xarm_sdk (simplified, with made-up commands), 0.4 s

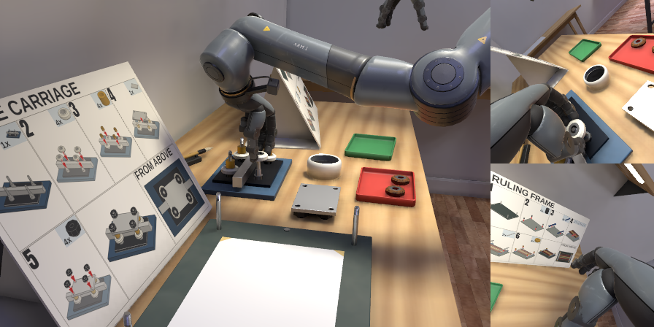R 529 -144 293, 0 0 -100, 100 0 0, 96, tips 17 -13 122, 29 106 123, 6 107 125, -18 107 121. L 534 416 79, -1 0 -100, -29 96 1, 30, tips 17 -23 123, 26 -70 125, 6 -69 124, -13 -42 56. Camera -95 1139 395, 64 -69 -34, -74 -68 0
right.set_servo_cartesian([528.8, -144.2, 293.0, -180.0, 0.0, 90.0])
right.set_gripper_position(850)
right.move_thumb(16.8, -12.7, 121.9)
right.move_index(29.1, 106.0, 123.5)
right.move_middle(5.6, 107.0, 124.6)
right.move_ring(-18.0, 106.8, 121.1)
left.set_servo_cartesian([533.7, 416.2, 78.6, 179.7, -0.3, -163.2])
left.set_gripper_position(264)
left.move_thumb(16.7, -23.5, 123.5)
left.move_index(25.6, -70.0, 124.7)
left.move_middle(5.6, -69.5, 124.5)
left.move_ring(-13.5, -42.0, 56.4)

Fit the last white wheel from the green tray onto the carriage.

right.set_servo_cartesian([528.7, -144.4, 292.9, -180.0, 0.0, 90.0])
left.set_servo_cartesian([533.9, 416.5, 58.3, 179.6, -0.2, -163.2])
left.set_gripper_position(135)
left.move_thumb(17.6, -34.9, 120.6)
left.move_index(24.7, -63.5, 123.4)
left.move_middle(5.6, -64.2, 122.5)
left.move_ring(-13.4, -42.1, 56.3)
